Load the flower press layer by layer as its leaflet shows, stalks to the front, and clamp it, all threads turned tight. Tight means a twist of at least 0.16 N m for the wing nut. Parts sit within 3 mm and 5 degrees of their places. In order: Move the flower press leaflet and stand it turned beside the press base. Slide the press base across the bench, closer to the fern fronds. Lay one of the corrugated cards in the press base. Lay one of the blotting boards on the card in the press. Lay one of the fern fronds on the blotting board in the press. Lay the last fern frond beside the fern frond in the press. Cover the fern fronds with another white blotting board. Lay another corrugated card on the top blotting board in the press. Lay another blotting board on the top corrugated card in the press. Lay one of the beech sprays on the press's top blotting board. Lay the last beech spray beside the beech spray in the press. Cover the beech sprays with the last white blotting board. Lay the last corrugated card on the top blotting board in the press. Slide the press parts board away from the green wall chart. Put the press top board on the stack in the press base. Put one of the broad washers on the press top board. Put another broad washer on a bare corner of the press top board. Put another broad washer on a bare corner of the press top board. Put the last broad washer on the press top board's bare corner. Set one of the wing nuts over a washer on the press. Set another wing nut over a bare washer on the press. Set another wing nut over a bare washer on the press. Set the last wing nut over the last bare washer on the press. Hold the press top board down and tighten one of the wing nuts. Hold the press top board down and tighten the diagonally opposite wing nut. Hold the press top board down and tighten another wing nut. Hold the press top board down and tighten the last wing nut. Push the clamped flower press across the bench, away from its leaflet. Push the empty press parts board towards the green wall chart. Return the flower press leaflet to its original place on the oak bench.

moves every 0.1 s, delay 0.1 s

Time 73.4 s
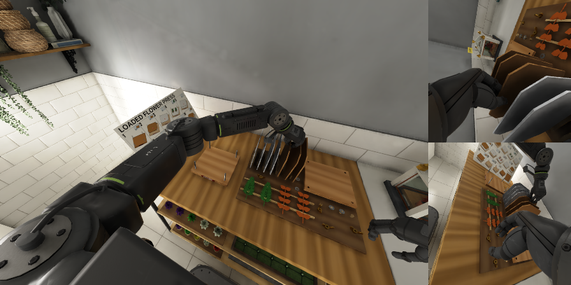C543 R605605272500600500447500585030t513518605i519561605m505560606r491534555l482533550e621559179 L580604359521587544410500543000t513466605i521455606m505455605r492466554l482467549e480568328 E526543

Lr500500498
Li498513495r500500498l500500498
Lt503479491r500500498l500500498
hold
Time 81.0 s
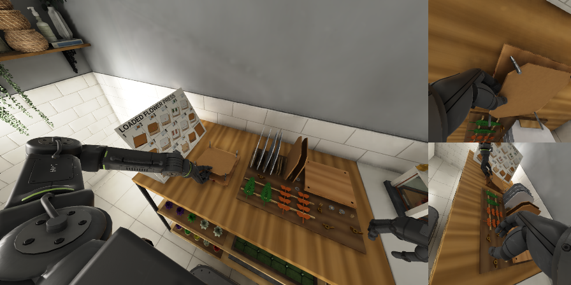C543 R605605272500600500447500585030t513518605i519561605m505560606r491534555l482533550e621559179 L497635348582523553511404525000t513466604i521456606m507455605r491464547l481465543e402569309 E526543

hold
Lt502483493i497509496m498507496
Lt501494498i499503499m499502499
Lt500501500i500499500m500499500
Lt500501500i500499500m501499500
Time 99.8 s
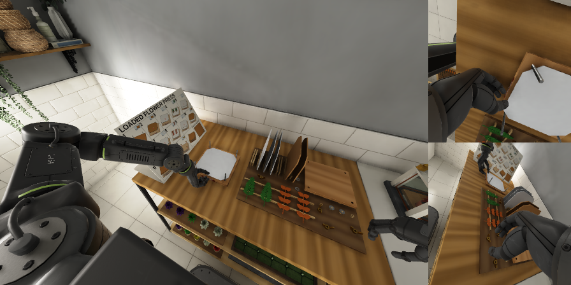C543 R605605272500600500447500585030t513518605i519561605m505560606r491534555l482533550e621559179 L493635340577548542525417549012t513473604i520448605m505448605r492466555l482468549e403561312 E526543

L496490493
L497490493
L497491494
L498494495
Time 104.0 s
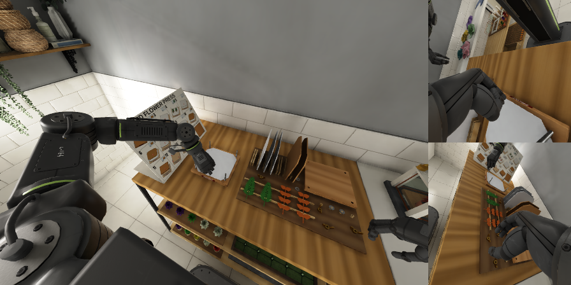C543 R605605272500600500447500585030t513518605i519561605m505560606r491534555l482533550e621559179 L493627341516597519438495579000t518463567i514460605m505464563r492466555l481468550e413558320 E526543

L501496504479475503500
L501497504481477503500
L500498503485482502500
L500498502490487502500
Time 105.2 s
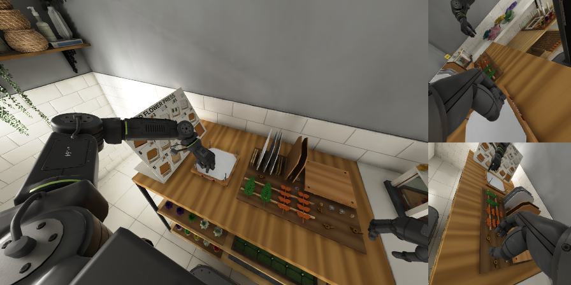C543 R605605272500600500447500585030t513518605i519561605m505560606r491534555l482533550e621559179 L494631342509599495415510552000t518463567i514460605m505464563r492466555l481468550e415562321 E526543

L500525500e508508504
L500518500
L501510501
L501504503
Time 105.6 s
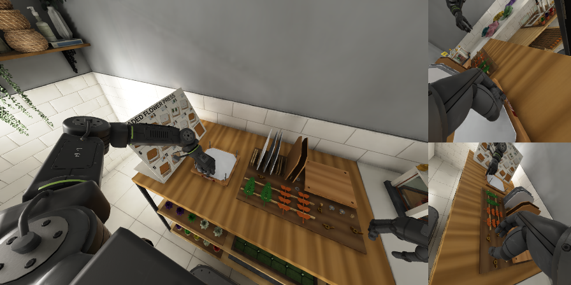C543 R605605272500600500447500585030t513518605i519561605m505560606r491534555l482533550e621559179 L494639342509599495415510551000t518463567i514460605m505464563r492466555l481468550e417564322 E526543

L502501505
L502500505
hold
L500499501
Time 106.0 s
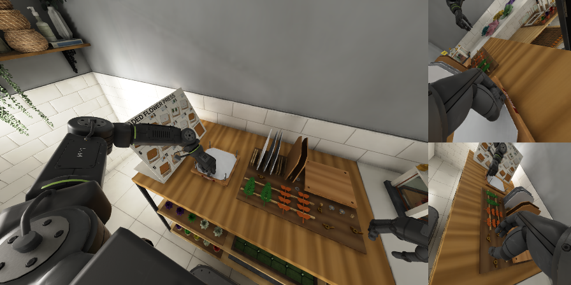C543 R605605272500600500447500585030t513518605i519561605m505560606r491534555l482533550e621559179 L495639344509599495415510551000t518463567i514460605m505464563r492466555l481468550e419565323 E526543

L499497497
L497493495
L497483494
L497473496
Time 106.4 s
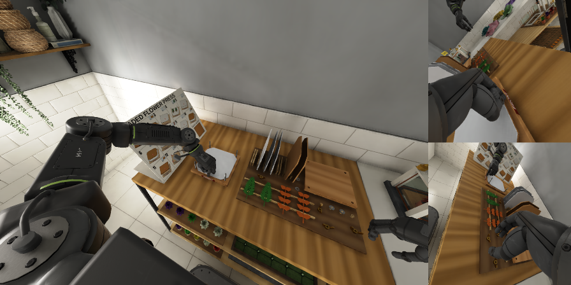C543 R605605272500600500447500585030t513518605i519561605m505560606r491534555l482533550e621559179 L494637343509600495415510551000t518463567i514460605m505464563r492466555l481468550e417564322 E526543

L498468497
L499470498
L499480498
L500490499
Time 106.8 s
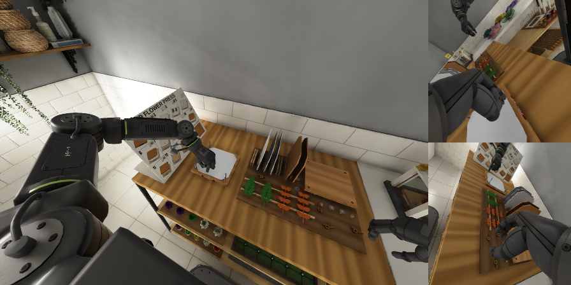C543 R605605272500600500447500585030t513518605i519561605m505560606r491534555l482533550e621559179 L494627343509600496415510551000t518463567i514460605m505464563r492466555l481468550e414560321 E526543

hold
hold
hold
L499494499e501496501
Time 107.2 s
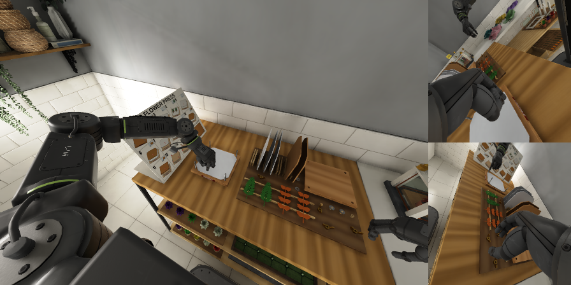C543 R605605272500600500447500585030t513518605i519561605m505560606r491534555l482533550e621559179 L494626343509599495415510551000t518463567i514460605m505464563r492466555l481468550e414560321 E526543

L499488499e499491500
L499483500e498492499
L500483500
L500488500
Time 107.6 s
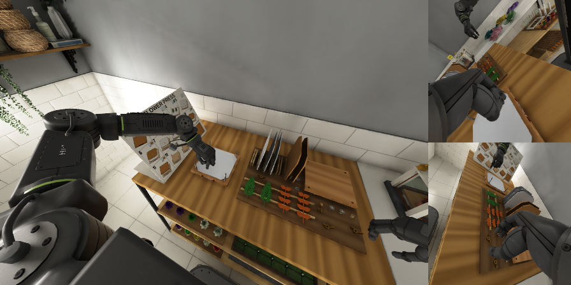C543 R605605272500600500447500585030t513518605i519561605m505560606r491534555l482533550e621559179 L494621343509600495415510551000t518463567i514460605m505464563r492466555l481468550e413557320 E526543

hold
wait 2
Li500499500
Lt499500507i499492502m500500503
Lt498507525i500477504m499496519
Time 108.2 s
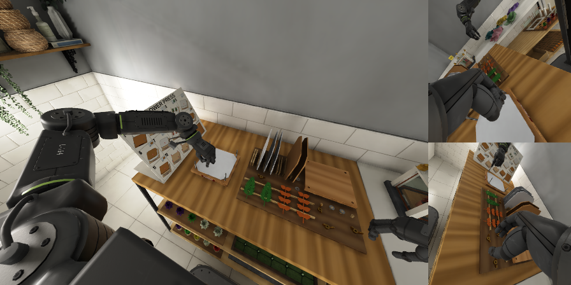C543 R605605272500600500447500585030t513518605i519561605m505560606r491534555l482533550e621559179 L494620343509599495415510551000t518463568i515461604m505464563r492466555l481468550e413557320 E526543

Lt496527536i502465503m499476537
Lt496543528i505459498m500456537
Lt497539513m501456523l501499500
Lt499525501i504480496m501468507
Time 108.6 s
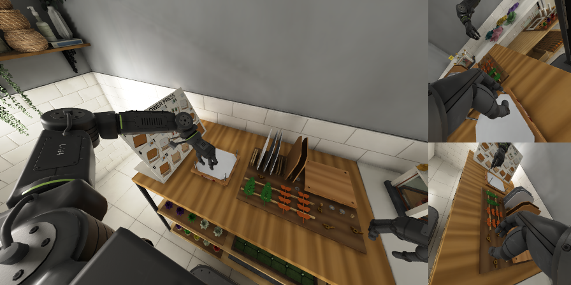C543 R605605272500600500447500585030t513518605i519561605m505560606r491534555l482533550e621559179 L494620343509599495415510551051t514493605i517425608m504434603r492466555l481468550e413557320 E526543

Lt499511498m501484500
hold
hold
L507499497500500501500t500493501i500503501m500503500
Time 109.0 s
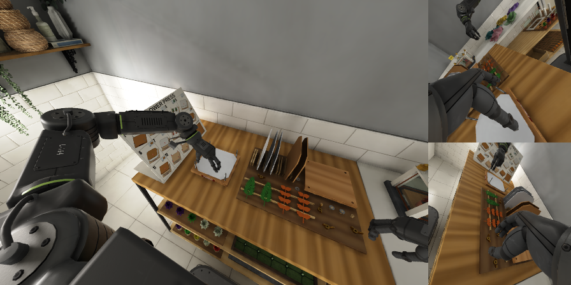C543 R605605272500600500447500585030t513518605i519561605m505560606r491534555l482533550e621559179 L494620343509599495415510551081t513510603i520411604m506411605r492466555l482467550e413557320 E526543

L517499494500499501500t500487501i500509501m500509500
L534499489501498502500t500486501i500512501m500512500
L548500485502497503500t500494500i500511500m500512500e532495518
L560499481502496503500t500496500i500503500m500505500e544493521
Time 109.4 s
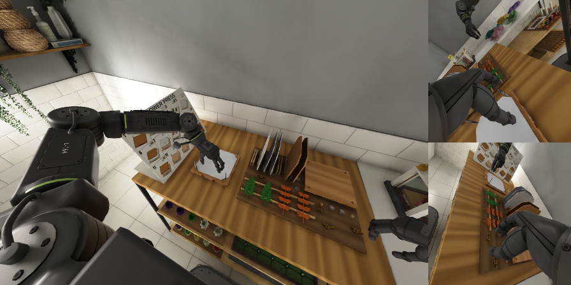C543 R605605272500600500447500585030t513518605i519561605m505560606r491534555l482533550e621559179 L502620341507600496414508550064t513498604i520422606m506421605r492466555l482467550e420556324 E526543

L566500479502495503500t500497500m500501500e553491522
L566505479502495503500t500498500i500502500m500502500e559493520
L563511480502496502500e560496516
L552521483502496502500
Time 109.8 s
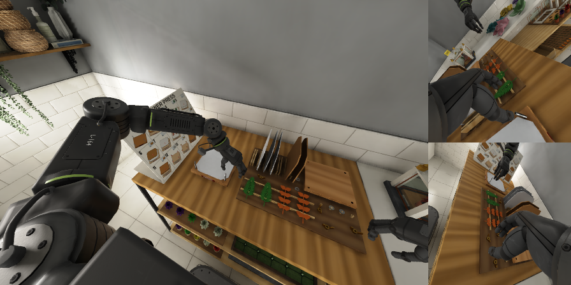C543 R605605272500600500447500585030t513518605i519561605m505560606r491534555l482533550e621559179 L525622334502600498411502546058t513495604i520425606m505425605r492466555l482467550e439554332 E526543

L540529486502497501500
L526530491
L515525495501499500500
L507515497
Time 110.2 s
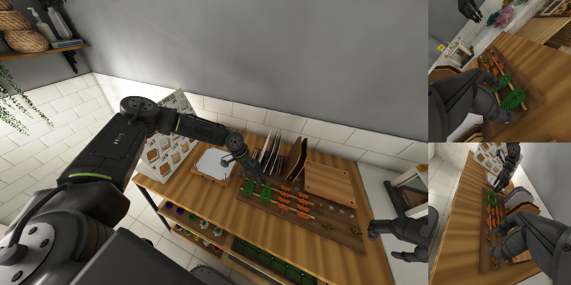C543 R605606272500600500447500585030t513518605i519561605m505560606r491534555l482533550e621559179 L539631330499600499410500543056t513495604i520426606m505426605r492466555l482467550e452558333 E526543

L502507498
hold
hold
hold
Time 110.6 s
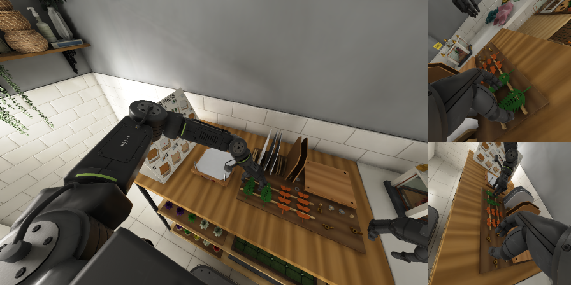C543 R605606272500600500447500585030t513518605i519561605m505560606r491534555l482533550e621559179 L540634329499600500410500543056t513495604i520426606m505426605r492466555l482467550e454559333 E526543

hold
L498499500
hold
L498500500
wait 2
L499499500
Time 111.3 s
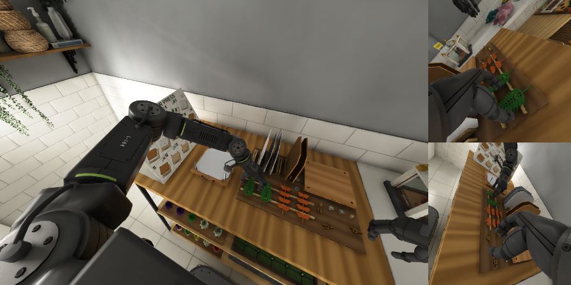C543 R605606272500600500447500585030t513518605i519561605m505560606r491534555l482533550e621559179 L540634330499600500410500543056t513495604i520426606m505426605r492466555l482467550e453559333 E526543

hold
L499500500
L498504500
L498508500
L498513500501499499500e504507500
L499515501e505507500
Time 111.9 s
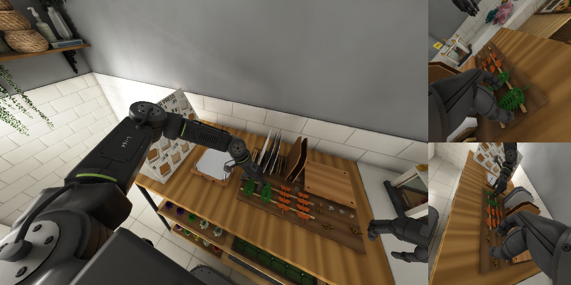C543 R605606272500600500447500585030t513518605i519561605m505560606r491534555l482533550e621559179 L540636330500600500410500543056t513495604i520426606m505426605r492466555l482467550e454561333 E526543

L499513501
L499510500
hold
hold
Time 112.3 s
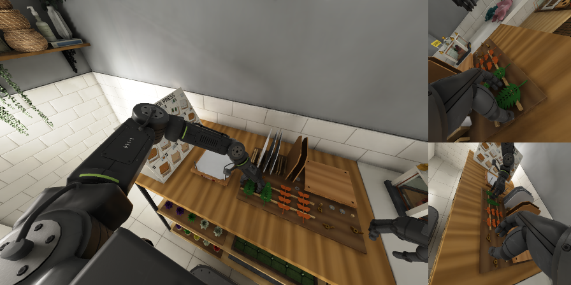C543 R605605272500600500447500585030t513518605i519561605m505560606r491534555l482533550e621559179 L540640330500600500409500542056t513495604i520426606m505426605r492466555l482467550e455562333 E526543

hold
hold
Lt500495500i500504500m500505500
hold
Lt500495500i500504500m500505500
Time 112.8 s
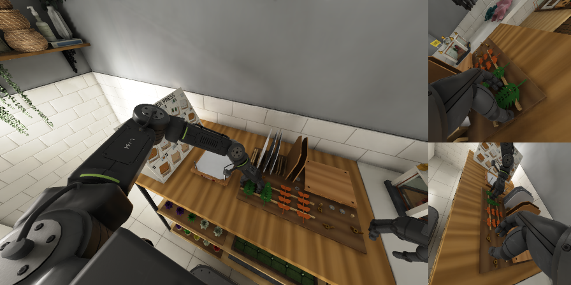C543 R605605272500600500447500585030t513518605i519561605m505560606r491534555l482533550e621559179 L540640330500600501409500542050t513492604i520429606m505430605r492466555l482467550e455562333 E526543

Lt500495500i500504500m500504500
Lt500499500i500500499m500501500
Lt500499500i500501500m500501500r500500499
Lt500499500l500500499
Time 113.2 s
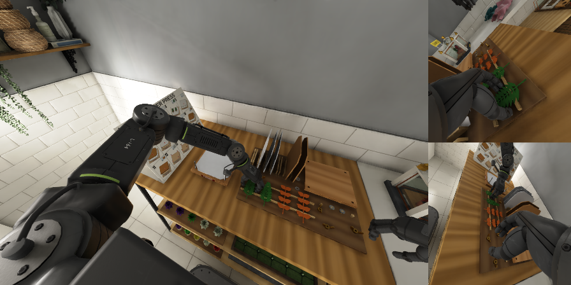C543 R605605272500600500447500585030t513518605i519561605m505560606r491534555l482533550e621559179 L540640330500600501409500542045t513489604i520431605m505432605r492466555l482467550e455562333 E526543

hold
hold
Lm500501500
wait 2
L498497500t500498500
L498494500
L496488502
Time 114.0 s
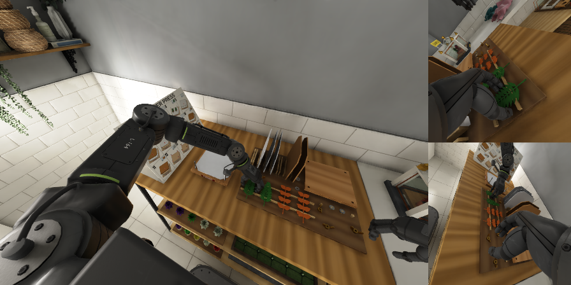C543 R605605272500600500447500585030t513518605i519561605m505560606r491534555l482533550e621559179 L540640330500600501409500542045t513489605i520431606m505433605r492466555l482467549e454561333 E526543

L492482505r500500499
L484475512
L475471519
L464469528e468489497
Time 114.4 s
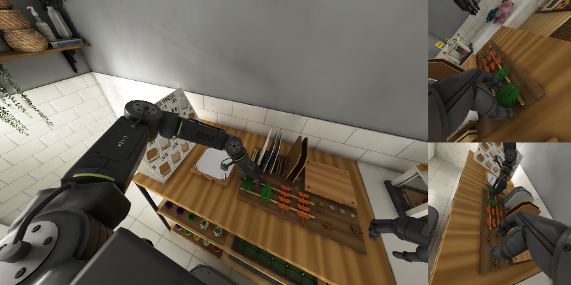C543 R605605272500600500447500585030t513518605i519561605m505560606r491534555l482533550e621559179 L535632334500600501409500542044t513489605i520431606m505433605r492466554l482467549e448558333 E526543

L456470535e463490494
L450475540e462494492
L447482543e465498491
L445491544499501501500e473502492
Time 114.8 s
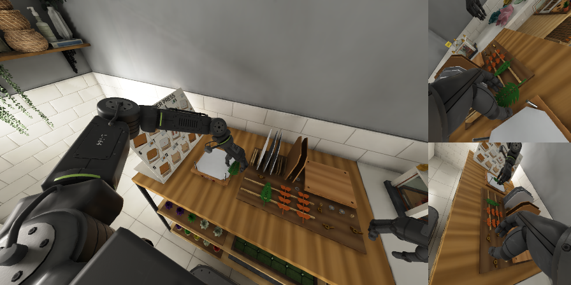C543 R605605272500600500447500585030t513518605i519561605m505560606r491534555l482533550e621559179 L519623348501600501409500542044t513489605i520431606m505433605r492466554l482467549e434556330 E526543

L445497544
L450502539
L458505534
L468505525
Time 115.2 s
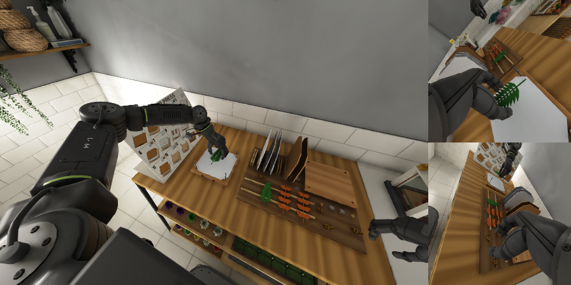C543 R605605272500600500447500585030t513518605i519561605m505560606r491534555l482533550e621559179 L501623362500600500409501543044t513489605i520431606m505433605r492466554l482467549e428558328 E526543

L478504517
L488502509
hold
hold
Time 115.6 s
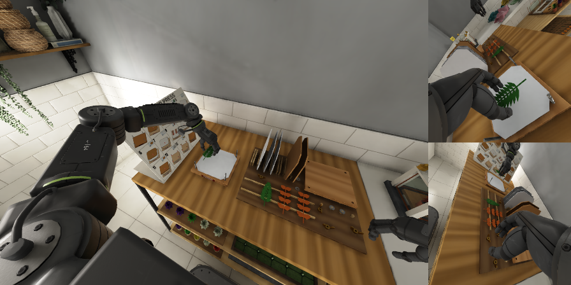C543 R605605272500600500447500585030t513518605i519561605m505560606r491534555l482533550e621559179 L495624367500600500410500543044t513489605i520431606m505433605r492466554l482467549e427559328 E526543

hold
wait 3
L500500498
hold
hold
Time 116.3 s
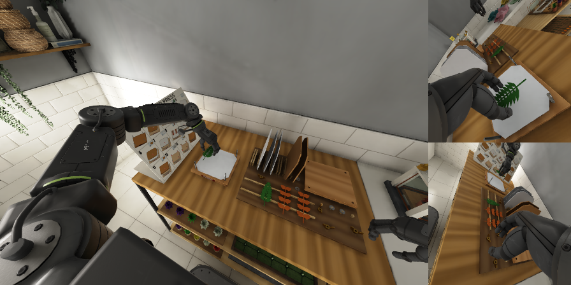C543 R605605272500600500447500585030t513518605i519561605m505560606r491534555l482533550e621559179 L495624367500600500410500543044t513489605i520431606m505433605r492466554l482467549e427559328 E526543

hold
L499505500
L499512500e504504501
L500520500e506507501
L500525500e507510501
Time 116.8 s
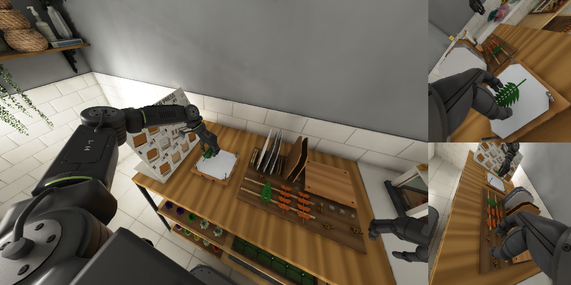C543 R605605272500600500447500585030t513518605i519561605m505560606r491534555l482533550e621559179 L495628367500600500409500543044t513489605i520431606m505433605r492466554l482467549e428560328 E526543

L500526499e509510502
L499522499e507511501
L499516499e505509501
L499511499e503507500
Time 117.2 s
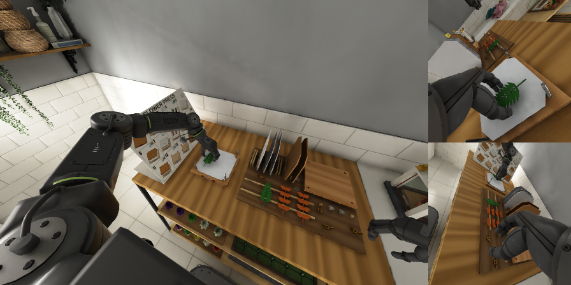C543 R605605272500600500447500585030t513518605i519561605m505560606r491534555l482533550e621559179 L495637367500600500410500543044t513489605i520431606m505433605r492466554l482467549e430565328 E526543

Le503503501
hold
hold
hold
L500498499t500499500
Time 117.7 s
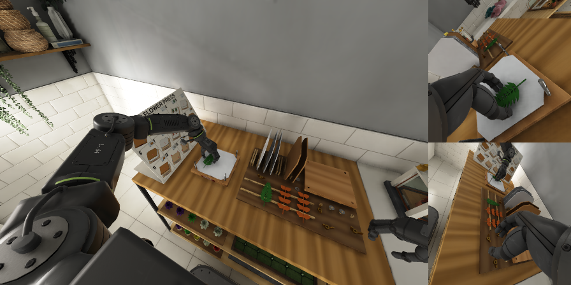C543 R605605272500600500447500585030t513518605i519561605m505560606r491534555l482533550e621559179 L495638367500600500410500543044t513489605i520431606m505433605r492466554l482467549e431565328 E526543

L500497499
L500494499t500501500i500499500m500499500
L500490499t500502500i500498500m500498500
L505485495t500503500i500497500m500497500
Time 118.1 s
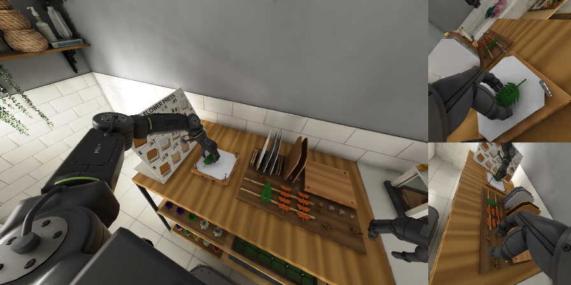C543 R605605272500600500447500585030t513518605i519561605m505560606r491534555l482533550e621559179 L496636367500600500410500543046t513490605i520430606m505432605r492466554l482467549e430564328 E526543

L513482489t500504500i500496500m500496500
L527485478t500504500m500495500r500500501l500500501
L541489468e510491504
L552494460t500502500e518492506
